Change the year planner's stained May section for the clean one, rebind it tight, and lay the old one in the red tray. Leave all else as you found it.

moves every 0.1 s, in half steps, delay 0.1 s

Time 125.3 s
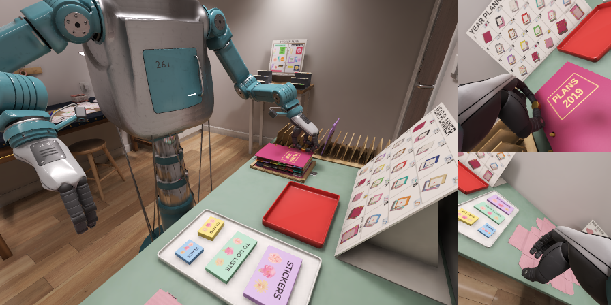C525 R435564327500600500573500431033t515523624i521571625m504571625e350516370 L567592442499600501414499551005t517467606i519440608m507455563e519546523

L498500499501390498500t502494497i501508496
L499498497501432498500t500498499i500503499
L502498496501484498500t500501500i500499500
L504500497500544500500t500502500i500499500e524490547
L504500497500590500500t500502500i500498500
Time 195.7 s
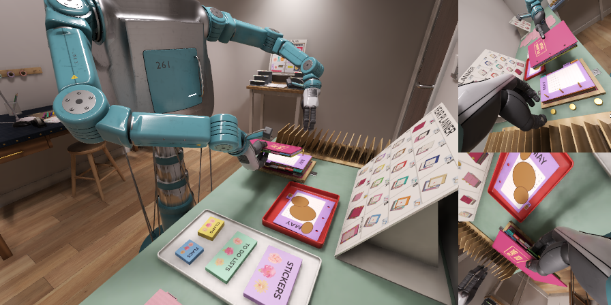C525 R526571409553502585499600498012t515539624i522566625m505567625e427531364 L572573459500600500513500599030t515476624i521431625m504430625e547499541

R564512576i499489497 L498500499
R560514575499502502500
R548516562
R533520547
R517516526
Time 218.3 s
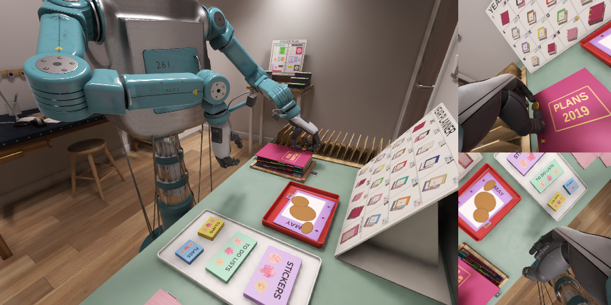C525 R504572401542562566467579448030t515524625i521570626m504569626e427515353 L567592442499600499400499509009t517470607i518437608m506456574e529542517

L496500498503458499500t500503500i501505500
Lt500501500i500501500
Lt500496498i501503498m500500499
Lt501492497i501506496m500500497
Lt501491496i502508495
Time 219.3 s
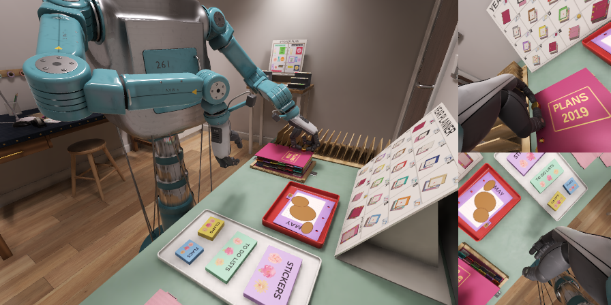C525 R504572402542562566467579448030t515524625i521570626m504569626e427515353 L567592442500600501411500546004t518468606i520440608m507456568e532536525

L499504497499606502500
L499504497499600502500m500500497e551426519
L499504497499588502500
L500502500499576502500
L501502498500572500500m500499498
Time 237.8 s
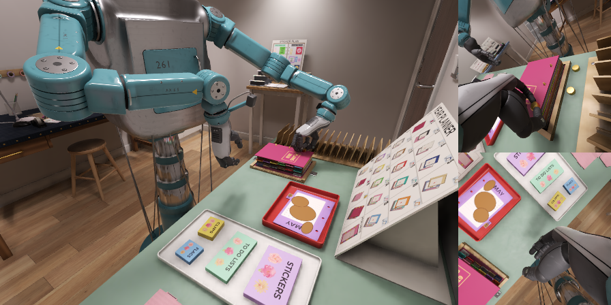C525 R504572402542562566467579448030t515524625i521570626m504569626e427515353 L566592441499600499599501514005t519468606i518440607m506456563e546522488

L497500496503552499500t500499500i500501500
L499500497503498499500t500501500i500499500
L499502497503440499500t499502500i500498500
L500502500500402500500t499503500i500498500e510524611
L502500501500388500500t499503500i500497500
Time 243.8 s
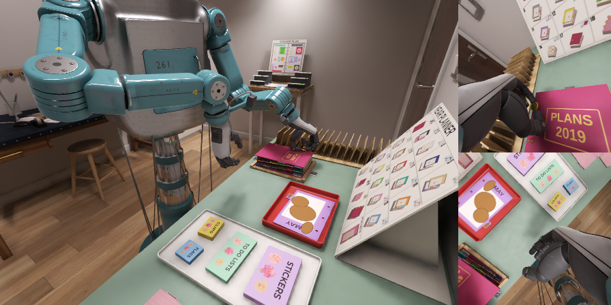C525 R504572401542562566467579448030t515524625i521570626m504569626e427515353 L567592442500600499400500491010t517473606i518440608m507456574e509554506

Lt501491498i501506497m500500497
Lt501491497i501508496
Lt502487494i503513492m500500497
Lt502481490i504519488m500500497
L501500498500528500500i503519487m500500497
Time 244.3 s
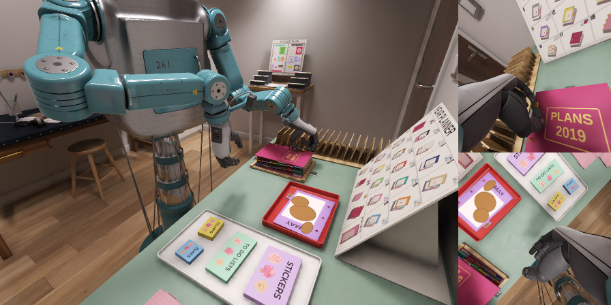C525 R504572402542562566467579448030t515524625i521570626m504569626e427515353 L566592442500600500400500491004t518467606i521440608m507456570e509554506

L502502496500574500500t502480489i501521486m500500497
L501502498500604500500m500500497
L501502498500614500500m500500497e569442597
L500502496502616501500m500500497
L500504496501616503500
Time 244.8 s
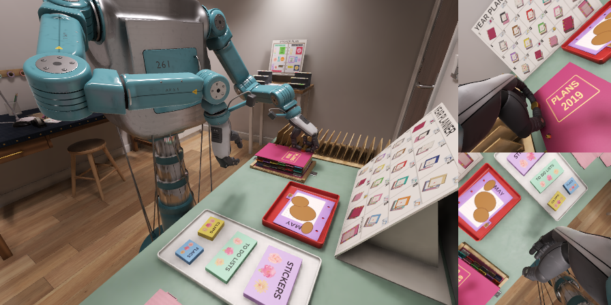C525 R504572402542562566467579448030t515524625i521570626m504569626e427515353 L567592442500600500421500562004t518467606i519440608m507456565e518547523

L499504497499612502500m500499498
L497504496499602502500
L497504496499596502500e564440477
L499504497500596500500
L499504497500596500500
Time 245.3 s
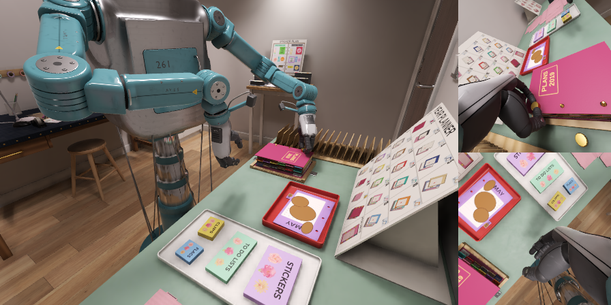C525 R504572402542562566467579448030t515524625i521570626m504569626e427515353 L567592441500600500504500600005t519467606i518440608m507455563e538528528

L497502496500604500500
L496504498499612502500
L496504498500616500500
L496504498502616501500
L496504500502616501500
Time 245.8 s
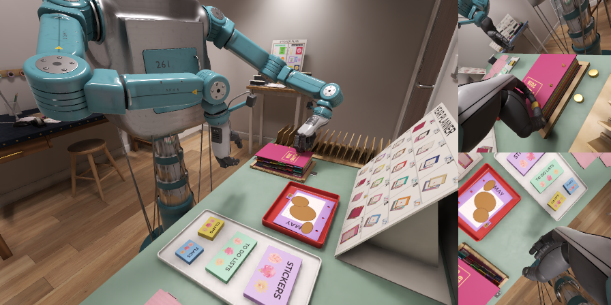C525 R504572401542562566467579448030t515524625i521570626m504569626e427515353 L567592441500600499590500544005t520468606i519440608m507455563e546524498

L496502500503614499500
L497502501503580499500
L498502499502536501500
hold
hold
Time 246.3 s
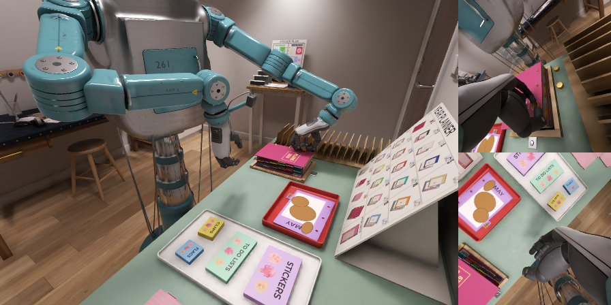C525 R504572402542562566467579448030t515524625i521570626m504569626e427515353 L566592441499600499599501489005t520468606i518440608m507455563e544520480

L500502500501498498500t500482490i504519487
L500502500501488498500t499492496i501509495
L500502500500452500500t500501500i501500500
L500502500500414500500i501499500e513524595
L500502500502396501500t501502500i500498500
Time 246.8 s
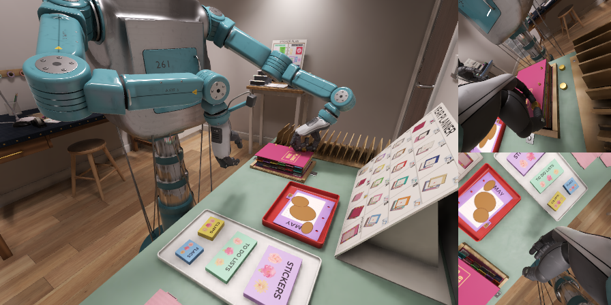C525 R504572401542562566467579448030t515524625i521570626m504569626e427515353 L566593441501600500598499522007t519469606i519439608m507455563e546523491

L500500500499392502500t500503500i499498500
L502500501497390501500t500505500i499495500m500500501
L502500501499390502500t499508502i499491500m500501505e482506618
L501500503499394502500t498504500i499492500m500502507
L499500502500398500500t498501499i499494499m500501507e476498584
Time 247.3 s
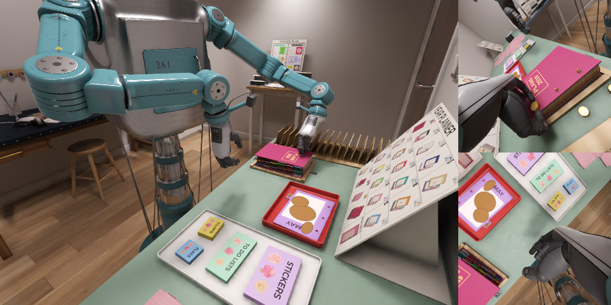C525 R504572401542562566467579448030t515524625i521570626m504569626e427515353 L567593441500600501536499593018t519476607i518431607m507456568e543526520

L498500499498400499500i499497500m500500506e459522563
L498500499498402499500t499499500e439552540
L500500500498400499500i500502500e431566520
L502500501498398499500i500503500
L504498502499394497500
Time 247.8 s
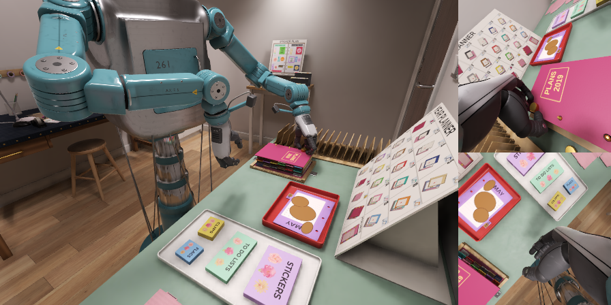C525 R504572401542562566467579448030t515524625i521570626m504569626e427515353 L566593441499600500449499586017t517475607i517430607m507456573e529538529

L503500504501392498500m499500501
L501500503501390498500t501496500i501504501
L499500502503390499500
L497500501503412499500t500498499i500502499
L497500501503456499500t501492497i501508496m500500498
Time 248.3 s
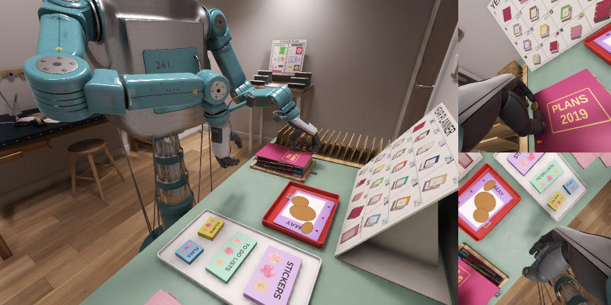C525 R504572401542562566467579448030t515524625i521570626m504569626e427515353 L567592442499600499401500510011t517472607i518434608m506456574e511553511

L499500502503488499500t500499500i500501500m501500500
Lt500497499i501505499m500500499
Lt500492496i501509496m500500497
Lt502484492i503516491
L501502498500512500500t502483491i503516490m500500497
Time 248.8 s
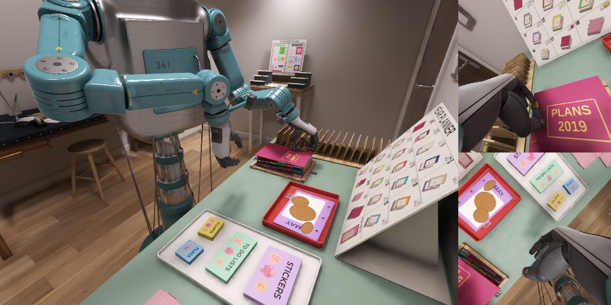C525 R504572401542562566467579448030t515524625i521570626m504569626e427515353 L567592442500600500400500505005t518468605i518439606m506457571e511553509

L501502498500534500500t502481490i504519489m500500497
L501502498500552500500t502480489i503520489m500500497
L502502496500558500500i503520488m500500497
L501504498500558500500m500500497
L499504497500560500500
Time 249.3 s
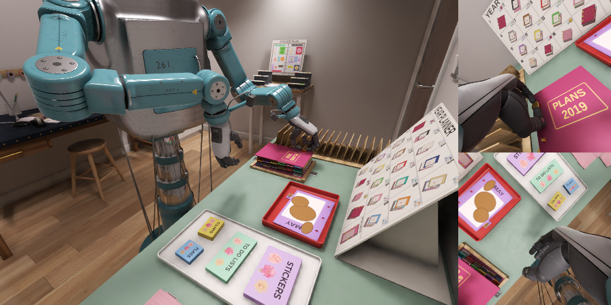C525 R504572402542562566467579448030t515524625i521570626m504569626e427515353 L567592442500600500408500540005t519468606i518440608m506456567e515550518

L499504497500560500500m500500497
L500504496499560502500
L500504496501558503500
L498504495500558500500m500498499
L497504496500546500500
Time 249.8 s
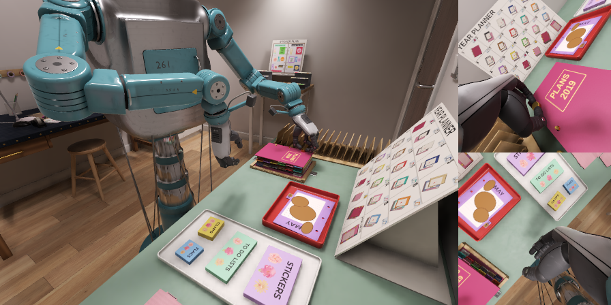C525 R504572402542562566467579448030t515524625i521570626m504569626e427515353 L567592442500600500445500583005t521468606i518440608m506456563e527539529

L497504496500524500500
hold
L497504496499504502500
hold
hold
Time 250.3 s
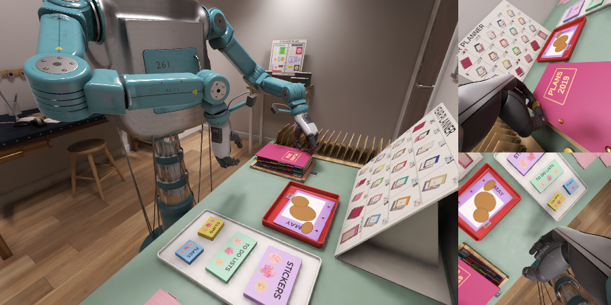C525 R504572402542562566467579448030t515524625i521570626m504569626e427515353 L567592442500600500454500589006t521468606i518440608m506455563e530537530

hold
L500500500500500500500
hold
Lt497480487i504520486
hold
Lt498487493i503513492
Lt499498499i500503499
Lt500501500i499499500
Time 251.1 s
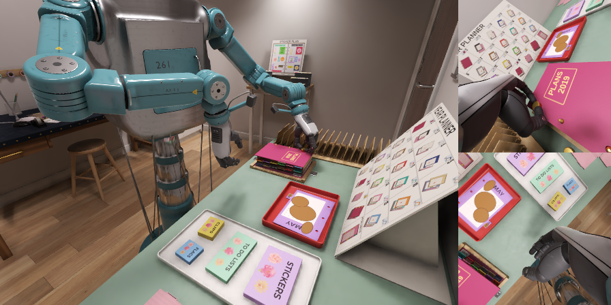C525 R504572401542562566467579448030t515524625i521570626m504569626e427515353 L567592442500600500453500589006t521468607i520440608m506455563e530537530

Lt500502500i499498500
Lt500503500i499498500
Lt500503500i499497500
Lt499506500i499494500m500501503
Lt497504500m500502507
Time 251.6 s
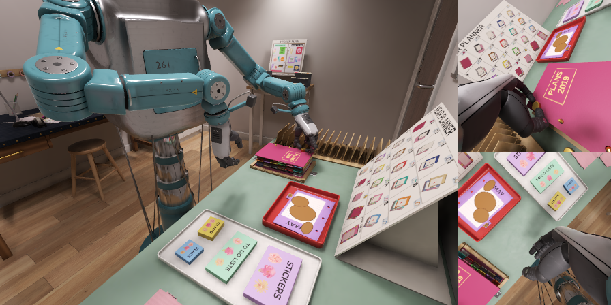C525 R504572401542562566467579448030t515524625i521570626m504569626e427515353 L567592442500600500454500589012t521472606i518435608m506455563e530537530

Lt497502500m500502507
Lt497500500m500501507
L499494502500498500500t498500500m500500505
L496478505500496500500
L489472515500490500500
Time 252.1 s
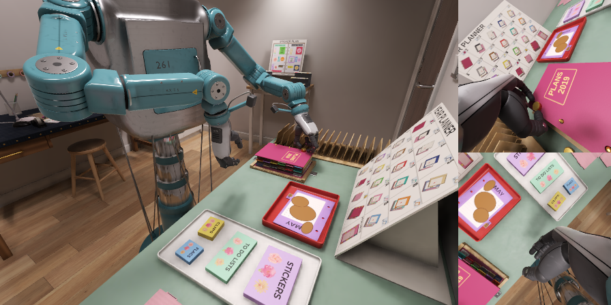C525 R504572401542562566467579448030t515524625i521570626m504569626e427515353 L567590442500600500453500588015t517474606i517432608m506457573e530536531

L484482530500478500500
L480494543500468500500m500500501
L478500547500466500500
L478502547502466501500
L479504545502466501500
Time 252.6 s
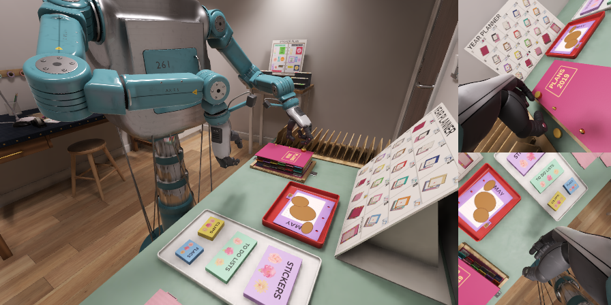C525 R504572401542562566467579448030t515524625i521570626m504569626e427515353 L562587453500600500431500573015t517474606i517432608m506457574e522537540

L481516540500468500500
L486538529500472500500
L492556516500478500500
L497560505501486498500
L499548502503492499500
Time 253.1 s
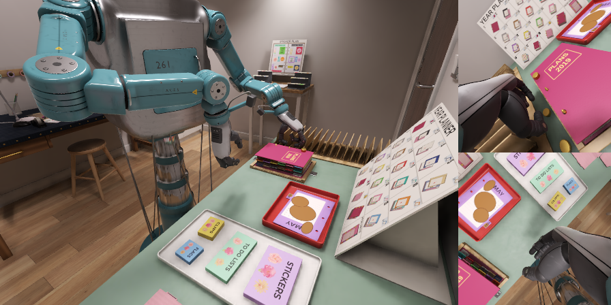C525 R504572401542562566467579448030t515524625i521570626m504569626e427515353 L559598459500600499417500555015t517475606i517432608m506457574e511543541

L499526502
L500508500500500500500
hold
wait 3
L502498501
hold
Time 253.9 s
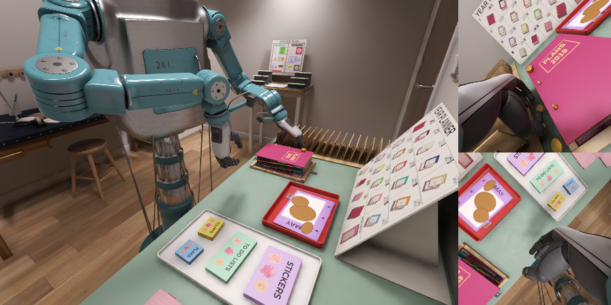C525 R504572401542562566467579448030t515524625i521570626m504569626e427515353 L559601459500600500416500554015t517474606i517432608m506457574e510544540

L502498501
hold
hold
L501510498t500499500i500501500
L499520497
L499524497t500497499i500503499m500500499
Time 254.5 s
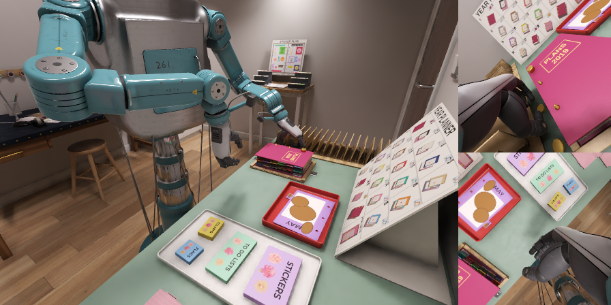C525 R504572401542562566467579448030t515524625i521570626m504569626e427515353 L559601459500600500416500554015t517474606i517432608m506457574e510544540

L499522497t500499500i500501500m500499500
hold
L498504499
hold
Lt500496500i500505500
Lm500501500
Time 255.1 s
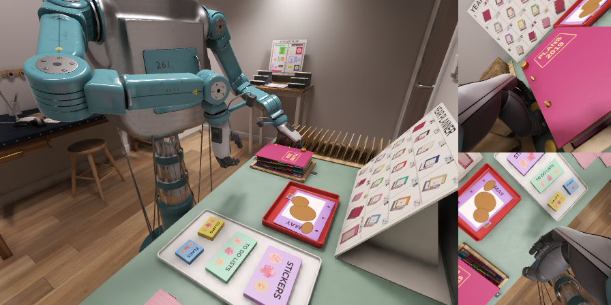C525 R504572401542562566467579448030t515524625i521570626m504569626e427515353 L559606459500600500416500554013t517473606i517434608m506456574e509545538

Li501506500
Lt501497500i501506500
Lt500498500i500503500
Lt500500499i500502498
Lt500497497i501505496m500500497
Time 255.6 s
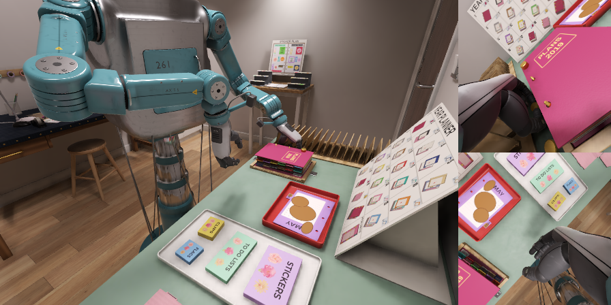C525 R504572401542562566467579448030t515524625i521570626m504569626e427515353 L559605459500600500416500554006t517469607i518440609m506457574e509545538

Lt501493496i502508495
Lm500500497
Lt501492497i502510496m500500497
Lm500500497
Lm500500497
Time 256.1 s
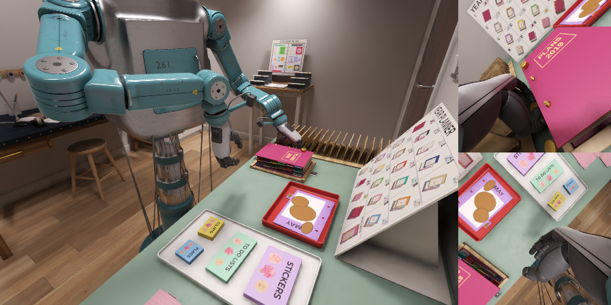C525 R504572401542562566467579448030t515524625i521570626m504569626e427515353 L559606459500600500416500554004t518468606i519440608m506457570e509545538

Lm500500497
hold
Lm500500497
hold
hold
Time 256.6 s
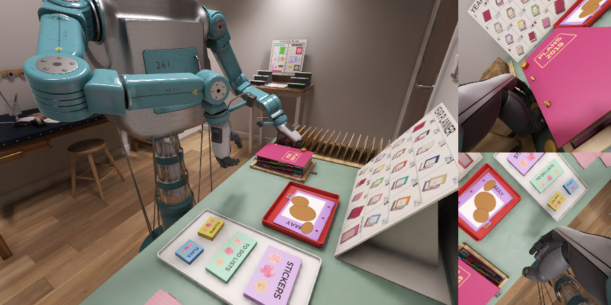C525 R504572401542562566467579448030t515524625i521570626m504569626e427515353 L559605459500600500416500554004t518468606i519440608m506457565e509545538

L500502500m500499498
hold
hold
L500474500500494500500
L499444502500488500500
L500424500500484500500
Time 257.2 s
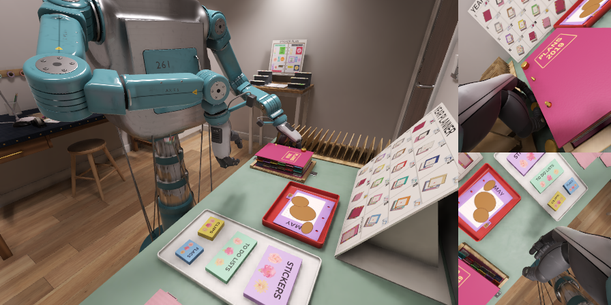C525 R504572401542562566467579448030t515524625i521570626m504569626e427515353 L559602459500600500414500552005t518468606i519440608m506456563e509545539

L498422499500482500500
L499442493500474500500e503510479
L497468488500466500500
L494488484500462500500
L492498483502462501500
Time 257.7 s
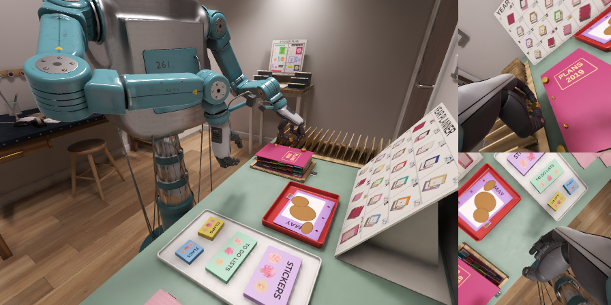C525 R504572401542562566467579448030t515524625i521570626m504569626e427515353 L558587457500600499405500530005t518468606i519440609m506456563e508549532

L492502483502462501500
L494500484500464500500
L494500484500464500500
L493500486500468500500
L495500491500480500500
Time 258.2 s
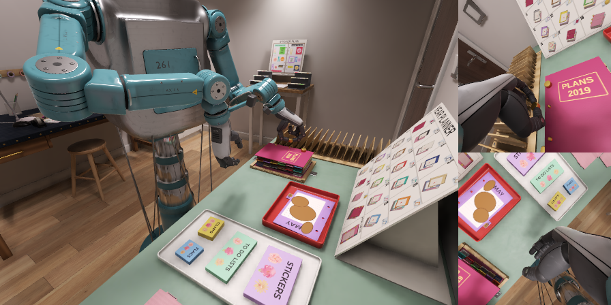C525 R504572401542562566467579448030t515524625i521570626m504569626e427515353 L556587453500600499400500497005t518468606i519440609m506456563e502555517

L497500496
hold
hold
L498504490
L497508483
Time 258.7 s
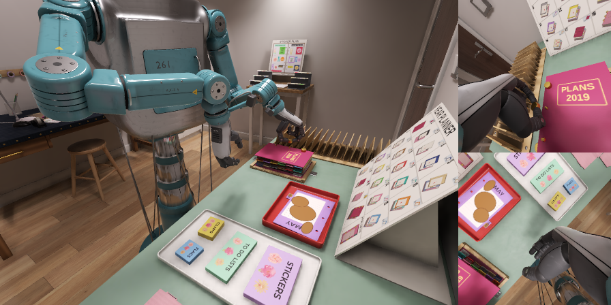C525 R504572401542562566467579448030t515524625i521570626m504569626e427515353 L556587452500600499400500491005t518468606i519440609m506456563e502555516

L497512483
L499514488
L500514496
L500512500
hold
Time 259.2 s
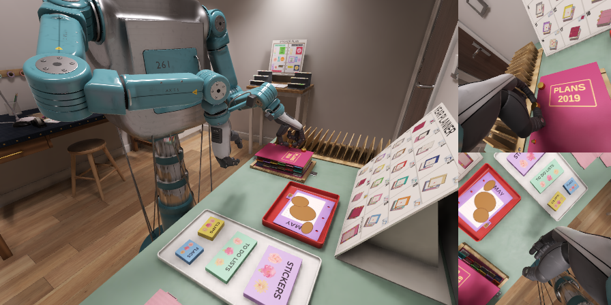C525 R504572401542562566467579448030t515524625i521570626m504569626e427515353 L556590449500600500400500491005t518468606i519440608m506456563e501556513

L500506500
hold
hold
hold
L501502498500506500500
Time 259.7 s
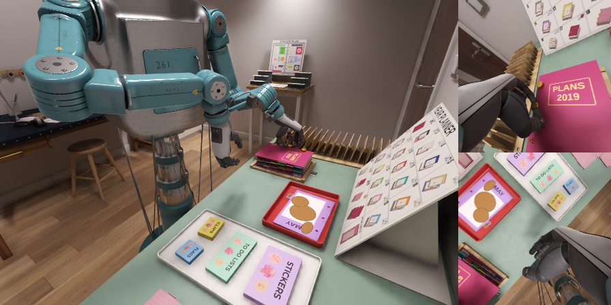C525 R504572401542562566467579448030t515524625i521570626m504569626e427515353 L555591449500600500400500491005t518468607i519441608m506456563e501556513

L501502498500546500500e527484550
L503502499500588500500
L503502499500610500500
L502502496500616500500e587420596
L502502496500616500500
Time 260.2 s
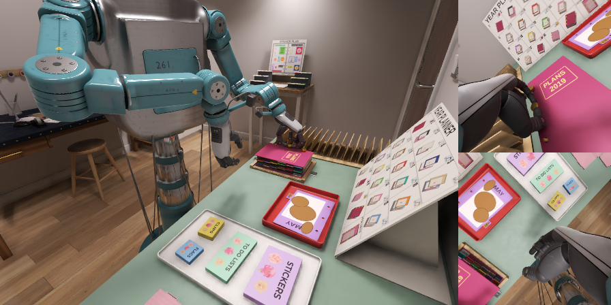C525 R504572402542562566467579448030t515524625i521570626m504569626e427515353 L555592449500600500420500560005t519468607i519441608m506456563e515545534

L500502496499614502500
L500502496499606502500
L500502496499596502500e583420493
L501502498499590502500e572434474
L503502499500588500500
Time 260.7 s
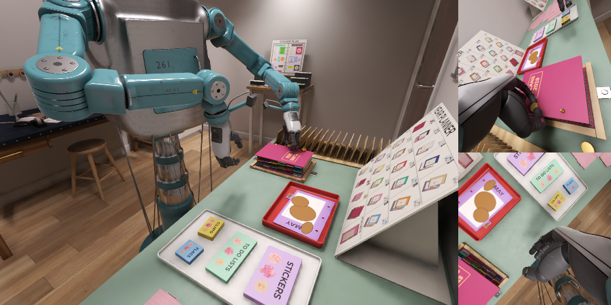C525 R504572402542562566467579448030t515524625i521570626m504569626e427515353 L555592448500600500501500600005t519468607i519441608m506456563e538522538

L504502497500590500500
L502502496500598500500
L500500496499608502500
L500500496500614500500
L499500497500616500500
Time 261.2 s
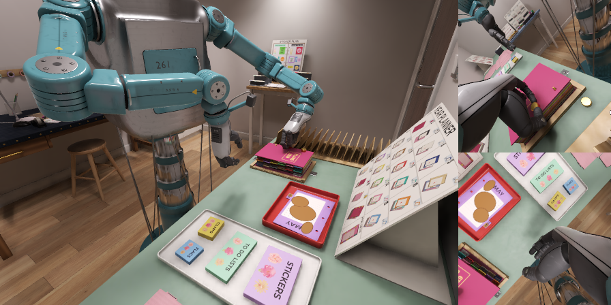C525 R504572402542562566467579448030t515524625i521570626m504569626e427515353 L555592448500600500580500560005t520468607i520441608m506456563e544525519

L499500497500616500500
L499500497500612500500t499493497i500508496m500499500
L500500496500572500500t500497499i500503499
L501502494500520500500t500501500i501500500m500501500
L503502495500462500500t500502500i501499500m500501500
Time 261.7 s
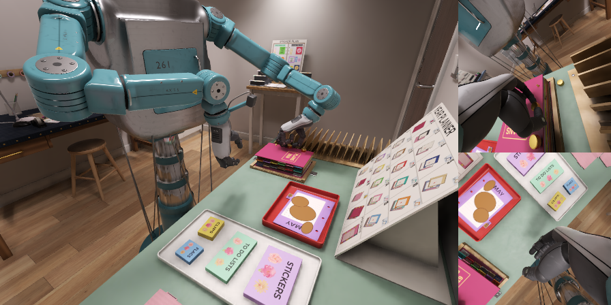C525 R504572401542562566467579448030t515524625i521570626m504569626e427515353 L555592448500600499600500493006t520468607i519440609m506455563e546524501

L502502496500416500500t499502500i500498499e496502569
L503502499502392501500t500503500i500498499
L504500502500386500500t499505501i499494500m500500501
L502498501500386500500t498506500i498492500m500501506
L501498503500388500500t498503500i498495500
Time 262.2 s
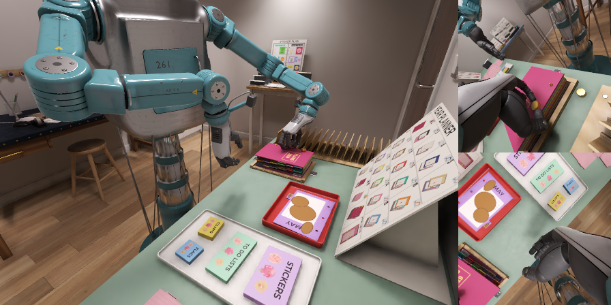C525 R504572401542562566467579448030t515524625i521570626m504569626e427515353 L556592448500600501567499574015t519474607i518433608m506456565e543525523

L501500503498394499500m500500506
L501500503497402501500m500499506e476488566
L498498499497408501500e459518549
L496498498498410499500m500500503e431558534
L498500499498406499500t500497500i500503500e408586517
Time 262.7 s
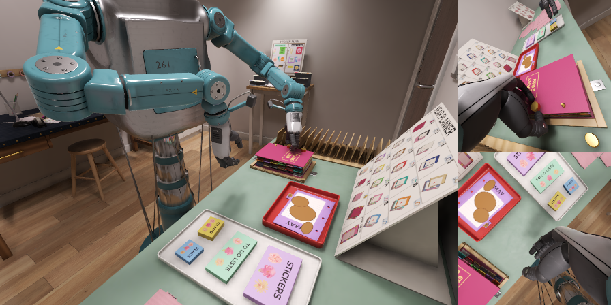C525 R504572401542562566467579448030t515524625i521570626m504569626e427515353 L555592448499600501484499599017t518475607i517431608m506456574e533528539

L500502504501398498500t500495500i500505500
L502502505501388498500i501505500e393598465
L503500504501384498500i501505500
L500500504501384498500t500498500i501505500
L499498502503386499500i500505500
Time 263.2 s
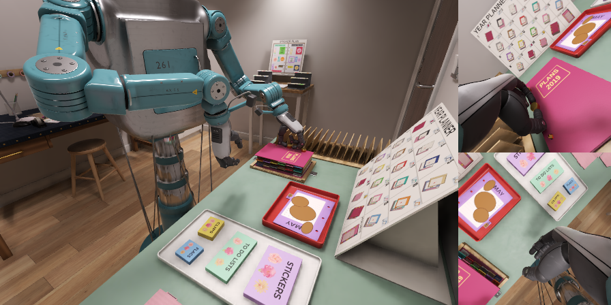C525 R504572401542562566467579448030t515524625i521570626m504569626e427515353 L556592449499600499409500541008t517471607i518439608m506457574e507551528

L496500500503394499500t500501499i500501499
L496500498503432499500t500498498i500503498m500500499
L496500498503480499500t501494496i501506496m500500497
L500500500503540499500t501492497i502508496e523486544
L500500500503588499500t500497498i501505497m500500497
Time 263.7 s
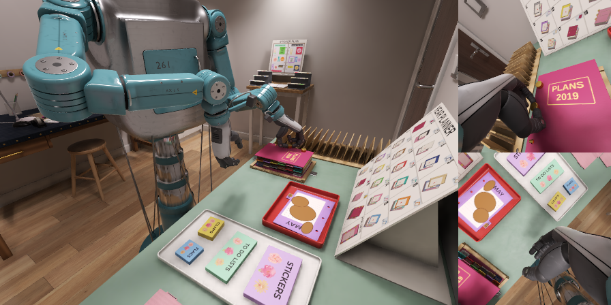C525 R504572401542562566467579448030t515524625i521570626m504569626e427515353 L555592449500600499400500496005t518469605i518440607m506457572e498557512

L503500499500612500500t500498499i501504498m500500497
L501500498499616502500t499497498i500505497m500500497
L501500498499616502500t499496498m500500497
L500500496500614500500i501507497m500500497
L502500496499610502500t499495497i501508496m500500497
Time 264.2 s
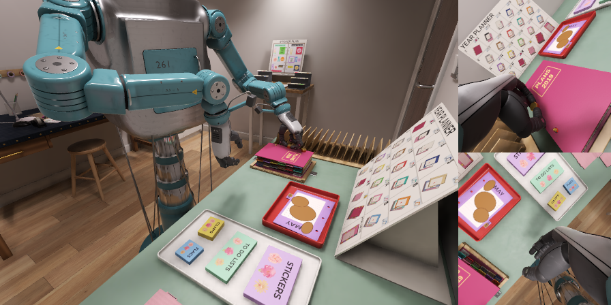C525 R504572402542562566467579448030t515524625i521570626m504569626e427515353 L555592449500600501452499587005t518468606i518440607m506456567e522538538

L502500496499604502500m500500497e596414499
L504500497497598501500e582430477
L505500498498594499500m500499498
L504500497500598500500
L503500495500606500500
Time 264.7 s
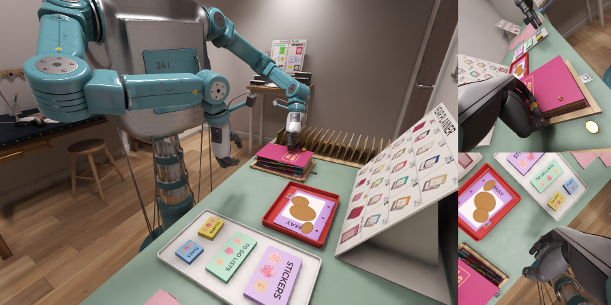C525 R504572401542562566467579448030t515524625i521570626m504569626e427515353 L555592449500600501539499592005t519468606i518440607m506456563e540525532

L503500495499614502500
L501500494499616502500
L501500494499616502500
L500500496500616500500
L500498496500598500500t499497499i501505498
